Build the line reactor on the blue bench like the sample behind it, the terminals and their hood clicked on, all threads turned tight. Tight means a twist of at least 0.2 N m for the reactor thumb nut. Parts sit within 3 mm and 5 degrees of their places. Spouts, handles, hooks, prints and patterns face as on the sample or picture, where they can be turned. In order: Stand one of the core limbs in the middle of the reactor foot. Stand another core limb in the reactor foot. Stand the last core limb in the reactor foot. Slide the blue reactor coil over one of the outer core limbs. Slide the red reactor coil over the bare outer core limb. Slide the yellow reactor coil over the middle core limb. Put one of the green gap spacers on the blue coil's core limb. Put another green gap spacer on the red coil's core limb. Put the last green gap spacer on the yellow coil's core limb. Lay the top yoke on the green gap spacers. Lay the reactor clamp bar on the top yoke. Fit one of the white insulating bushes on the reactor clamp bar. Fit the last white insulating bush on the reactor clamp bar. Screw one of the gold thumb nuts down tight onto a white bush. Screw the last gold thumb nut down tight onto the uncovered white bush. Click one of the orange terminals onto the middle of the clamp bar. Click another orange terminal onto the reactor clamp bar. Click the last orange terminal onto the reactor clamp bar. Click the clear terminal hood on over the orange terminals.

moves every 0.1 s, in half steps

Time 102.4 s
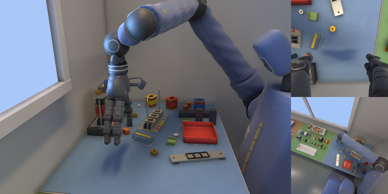C520 R478589424500600500479500402152t500408677i515590678m485590678e550494512

R502498499
R502494499
R502488499e497492499
R502478499e496480498
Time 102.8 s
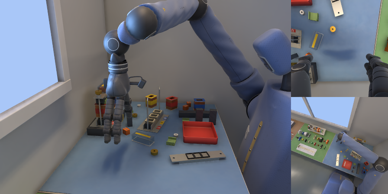C520 R478587424501600500479500402152t500408677i515590678m485590678e551493512

R501468497e495470499
R502460496e496464498
R503450498e501460497
R502448499e502460496
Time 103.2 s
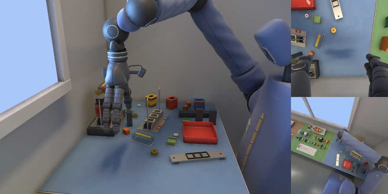C520 R479577424501600500479500402152t500408677i515590678m485590678e551485512

R502452499e500462496
R502460499e496464498
R501462497e495464499
R501458497e495462499
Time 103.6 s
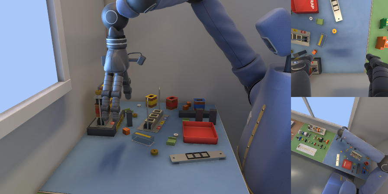C520 R478568424501600500479500402152t500408677i515590678m485590678e551476512

R502456499e497460499
R502456499e497460499
R503454498e496460498
R503454498e496460498
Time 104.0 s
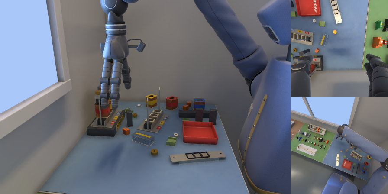C520 R479558424501600500479500402152t500408677i515590678m485590678e551466512

R502460499e495462499
R502460499e495462499
R501456497e498460497
R501454497e498460497
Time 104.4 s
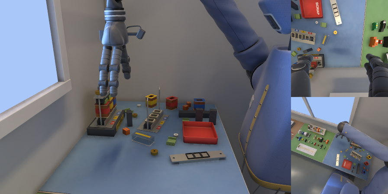C520 R478550424501600500479500402152t500408677i515590678m485590678e551457512

R503456498e496462498
R503460498e496464500
R502460499e495464499
R502458499e496462498
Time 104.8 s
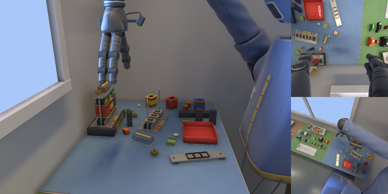C520 R478540424501600500479500402152t500408677i515590678m485590678e551448512

R502458496e496462498
R503464498e493464500
R502474499e490470503
R502484499e491484501
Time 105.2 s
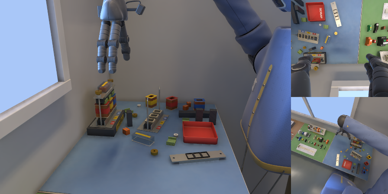C520 R478534424501600500479500402152t500408677i515590678m485590678e551440512

R502494499
hold
hold
hold
hold
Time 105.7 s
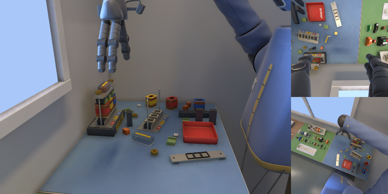C520 R478534424501600500479500402152t500408677i515590678m485590678e550439512

B500501500
B499505500
B497512500
B494519500
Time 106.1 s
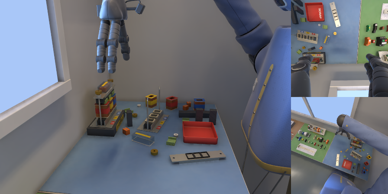C520 R478533422501600499479499402152t500408677i515590678m485590678e550439510

B492525500
B491531500
B489538500
B488543500
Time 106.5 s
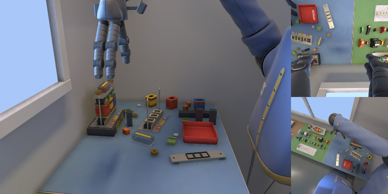C520 R480534405501600500479500402152t500408677i515590678m485590678e552439495

B486548500
B485553500
B484558500
B482561500
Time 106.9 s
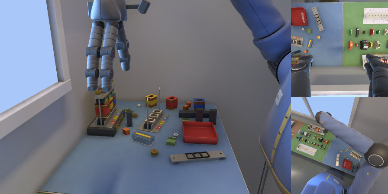C520 R482533380501600500479500402152t500408677i515590678m485590678e553439471

B481563500
B481566501
B481568501
B481568500
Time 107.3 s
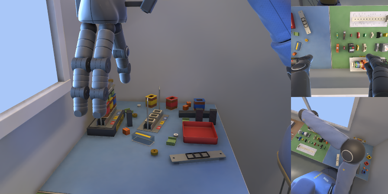C520 R484533349501600500479500402152t500408677i515590678m485590678e555439441

B480568500
B480567500
B481566500
B482564500
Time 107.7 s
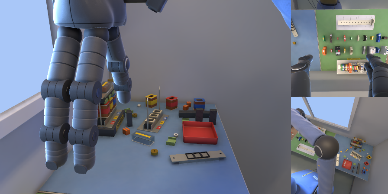C520 R487533318500600500479500402152t500408677i515590678m485590678e558439410

B482561500
B483558500
B485554500
B486549500
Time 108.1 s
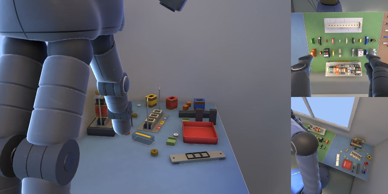C520 R488534292501600500479500402152t500408677i515590678m485590678e560439383

B487544500
B489539500
B491533500
B492527500
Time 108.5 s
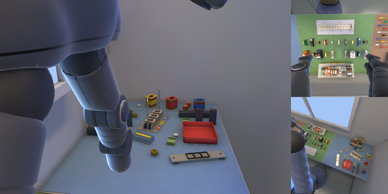C520 R489534275501600500479500402152t500408677i515590678m485590678e561439365

B494520500
B496513500
B498506500
hold
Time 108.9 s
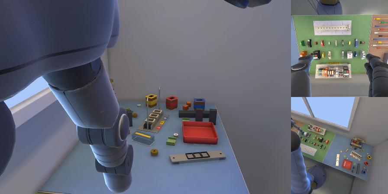C520 R490534270501600500479500402152t500408677i515590678m485590678e562439359

hold
hold
hold
hold
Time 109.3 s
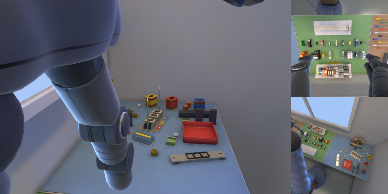C520 R490533270501600500479500402152t500408677i515590678m485590678e562439359

R502496496
R502490499e496496498
R502484499e497488499
R502476499e496480500
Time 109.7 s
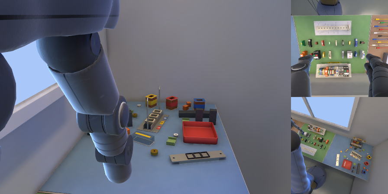C520 R490531270501600500479500402152t500408677i515590678m485590678e562438359

R503470498e495474499
R502464496e496468498
R501458497e498464497
R502452499e500460496
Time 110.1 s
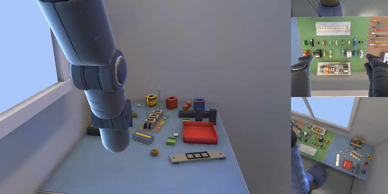C520 R490523270501600500479500402152t500408677i515590678m485590678e562430359

R503450498e500460496
R503452498e498462497
R502458499e496462498
R501458497e496462498
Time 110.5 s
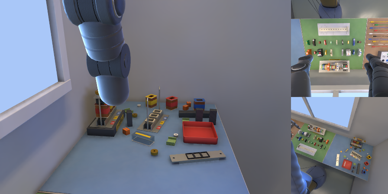C520 R490514270501600500479500402152t500408677i515590678m485590678e563421358

R501458497e496462498
R503458498e496462498
R503456498e496462498
R503458498e496462498
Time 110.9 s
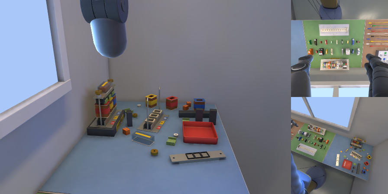C520 R490503270501600500479500402152t500408677i515590678m485590678e563411358

R502458499e496462498
R501460497e496462498
R502458496e496462498
R503458498e496462498
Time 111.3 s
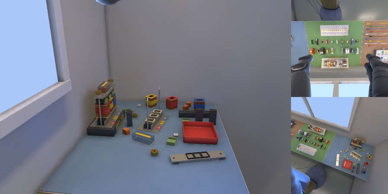C520 R490494270501600500479500402152t500408677i515590678m485590678e563402358

R503458498e495464499
R503456498e496462498
R502456499e496462498
R501458497e496462498
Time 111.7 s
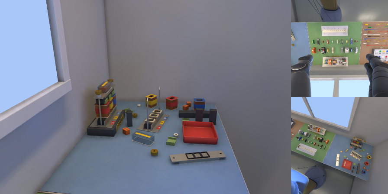C520 R490486270501600500479500402152t500408677i515590678m485590678e563393358

R502458496e496462498
R503458498e496462498
R503460498e495464499
R502458499e496462498
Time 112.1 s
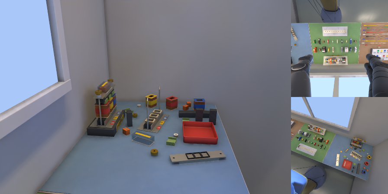C520 R490476270501600500479500402152t500408677i515590678m485590678e563384358

R502458499e496462498
R502456496e496462498
R502456496e496462498
R503456498e496462498
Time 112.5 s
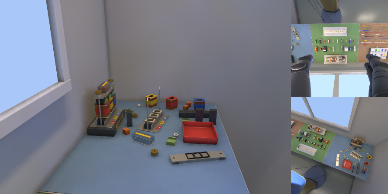C520 R490468270501600500479500402152t500408677i515590678m485590678e563375358

R503458498e496462498
R503458498e496462498
R502458496e496462498
R502456496e496462498
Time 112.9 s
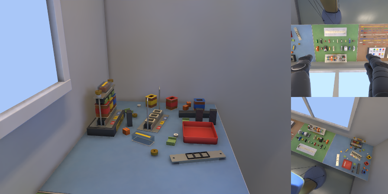C520 R490458270501600500479500402152t500408677i515590678m485590678e563366358

R503458498e496462498
R503458498e496462498
R502456499e496462498
R501458497e496462498
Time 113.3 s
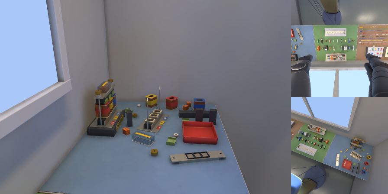C520 R490449270501600500479500402152t500408677i515590678m485590678e563357358

R502462496e495464499
R503466498e493466500
R503472498e491470501
R503478498e493480500
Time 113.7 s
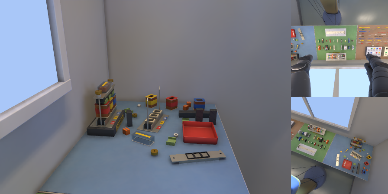C520 R490442270501600500479500402152t500408677i515590678m485590678e562348359

R503484498e495490499
Re498498497
hold
hold
hold
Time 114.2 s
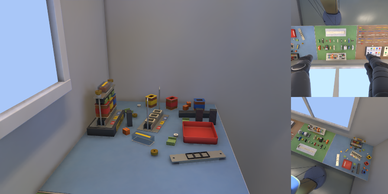C520 R490441270501600500479500402152t500408677i515590678m485590678e562347359

R510512520t500506500i500494500m500494500
R518530545t500512500i500488500m500488500
R522544568t500511500i500489500m500489500
R526552582t500509499i500490499m500490499e489516590
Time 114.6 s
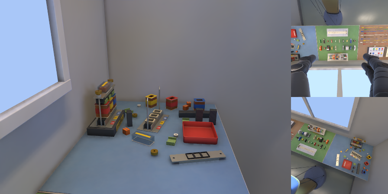C520 R493448279500600500479500402138t500419677i515579679m485579679e560349371

R530556587500498500500t500507499i500489499m500489499e492516593
R531556584t500506500i500489500m500489500e494522592
R529556580t500506500i500488500m500488500e496526588
R528554579t500507500i500487500m500487500e499526584
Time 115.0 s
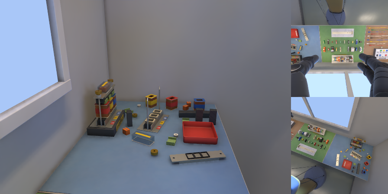C520 R499461299500600499480499402117t500427677i515566678m485566678e560353392

R528556579502498499500t500508500i500488500m500488500e502526582
R527556581t500508500i500488500m500488500e504528581
R528556583t500509500i500488500m500488500e509530581
R528556583t500509500i500488500m500488500e510530580
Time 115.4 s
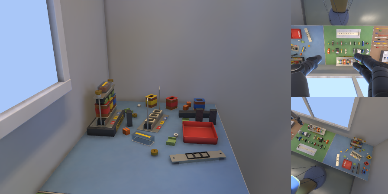C520 R505474318500600500481500402092t500437677i515551678m485551678e562359410

R528556583500498500500t500510500i500488500m500488500e514530578
R527554581t500510500i500488500m500488500e515532577
R527556581t500510500i500488500m500488500e516536574
R527556581t500511500i500489500m500489500e518536573
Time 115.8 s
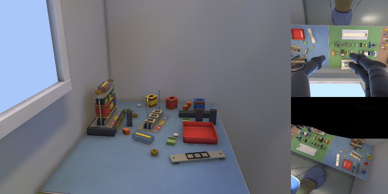C520 R510485335500600499482499402069t500447677i515539678m485539678e566366428

R527556581t500512500i500495500m500495500e521538571
R529554580502498499500t500512500i500496500m500496500e523538570
R529554580t500512500e526540571
R528556583t500503499i500496499m500496499e530542570
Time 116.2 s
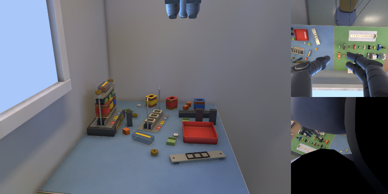C520 R517500356500600499483499401045t500463677i515530678m485530678e572374443

R528558583t500512496i500489497m500489497e532546569
R527556581t500503500i500499500m500499500e534546568
R527554581t500512498i500494499m500494499e537548566
R527554581503498501500t500498502i500506502m500506502e539556570
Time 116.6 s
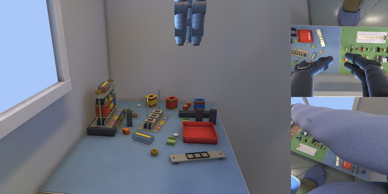C520 R523512373501600499483499401032t500470675i515525677m485525677e580384458

R527556581e538584584
R527556581
R528556583i500502500m500502500
R527556581
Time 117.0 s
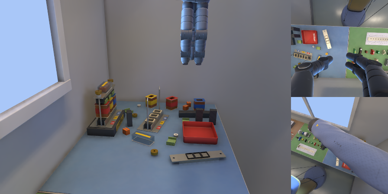C520 R529527394501600499484500401038t500469677i515529678m485529678e590400475

R529556580501498502500e563556556
R527554581e568560555
R527554581e571588560
R527556581e573590557
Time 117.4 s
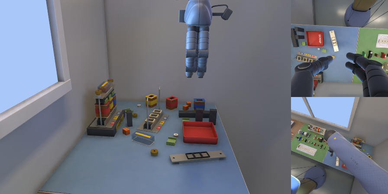C520 R536540413500600499485499401038t500469677i515529678m485529678e604415487

R528556583e572572543
R527556584503498501500e570558535
R527556581e574570535
R527554581e577576531
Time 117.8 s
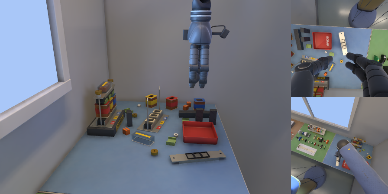C520 R542553432500600499486499401038t500469677i515529678m485529678e620430496

R527554581e575568525
R528556583e569554517
R528556583503498501500
R526554582
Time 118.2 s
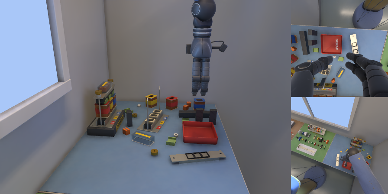C520 R548566452500600500487500401038t500469677i515529678m485529678e636442500

R526556582
R527556581
R527556581e549530504
R526554582501498502500e540522502
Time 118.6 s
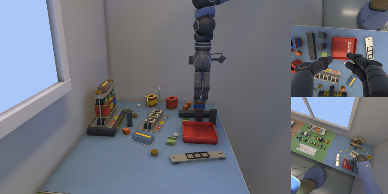C520 R554580470500600500487500401038t500469677i515529678m485529678e648450501

R526552582e536522502
R527552577
R521548559
R515540540e508522502
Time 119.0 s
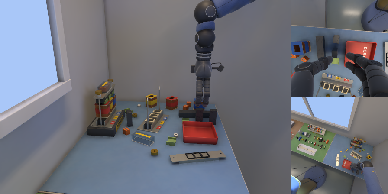C520 R559592487500600499488499401038t500469677i515529678m485529678e654454501

R506520518e504518502
hold
hold
R502496496
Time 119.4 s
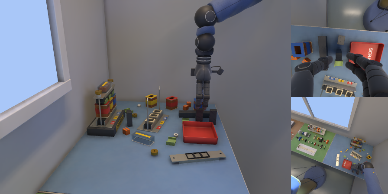C520 R560595490500600500488500401038t500469677i515529678m485529678e655456501

hold
hold
R502494496
R501494495
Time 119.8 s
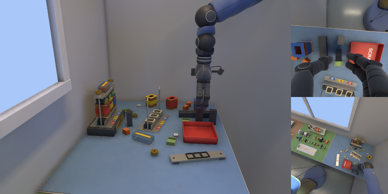C520 R560595490500600500488500401038t500469677i515529678m485529678e655456501

R501494495
hold
hold
hold
R501506502500494500500
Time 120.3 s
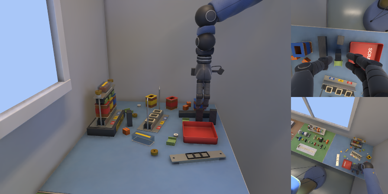C520 R560595490500600500488500401038t500469677i515529678m485529678e655456501

R499516505502488499500
R498520501
R499518498500498500500
R503518498
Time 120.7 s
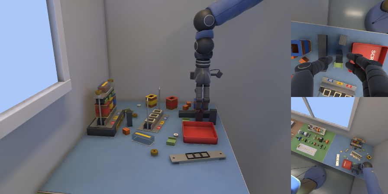C520 R560599491501600500493500400038t500469677i515529678m485529678e652456501

R502516496
R501510497
R502504499
R501500497
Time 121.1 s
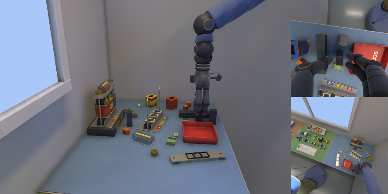C520 R560602491501600500493500400038t500469677i515529678m485529678e650457501

hold
hold
Re512520500
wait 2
Rt500504500i500496500m500496500
Rt500512500i500489500m500489500
Rt500508498i500494499m500494499
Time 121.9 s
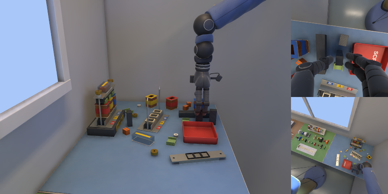C520 R560603491500600500493500400030t500473677i515526678m485526678e650457501

Rt500502500i500498500m500498500
Rt500502500i500499500m500499500
Rt500514495i500489497m500489497
Rt500526489i500480493m500480493
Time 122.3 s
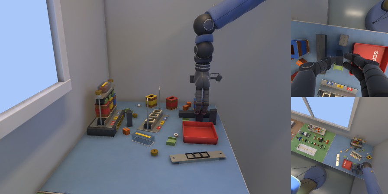C520 R560603491500600500493500400019t500479676i515521678m485521678e650457501

Rt500530485i500476490m500476490
Rt500528486
hold
Rt500526487i500478491m500478491
Rt500525488m500479491
Ri500479492m500479492
Rt500524489
Ri500480492m500480492
hold
R502494496
Rt500523489m500481492
Rt500523490
Rt500522490i500481493
hold
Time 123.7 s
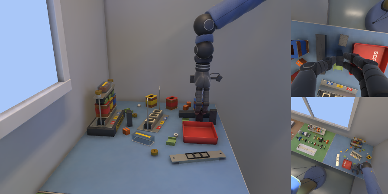C520 R560603491500600500493500400016t500481675i515519677m485519677e650457501

R495484499
R481466500500504500500e494502501
R456458500500508500500
R429460502498512501500i500482493m500482493
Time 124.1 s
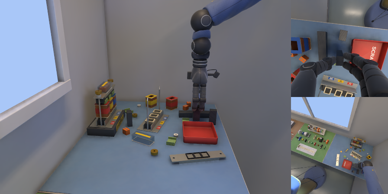C520 R555598491500600500490500400016t500481675i515519678m485519677e648456501

R409466503498516501500
R406476502498516501500
R405478501498516501500t500521491
R406478502498516501500
